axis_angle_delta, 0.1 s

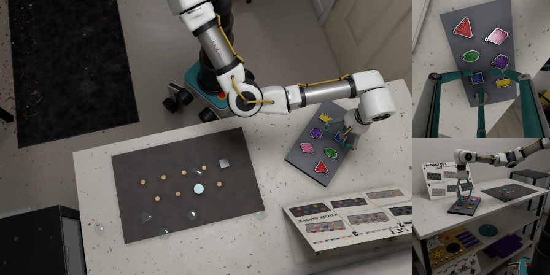R 631 -60 65, -3 2 -100, -81 59 4, 51, tips 0 -32 200, 27 16 199, -28 16 200. Base. Camera 544 -661 1242, -21 22 -95, 74 67 -1

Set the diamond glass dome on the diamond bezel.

position: -0.4 -7.2 0.3; rotation: 0.37 0.54 0.76 3.3; gripper: 5.1; thumb: 0.0 0.0 0.0; index: 0.0 0.0 0.1; middle: 0.0 0.0 0.0
base: 0.0 0.0 0.0
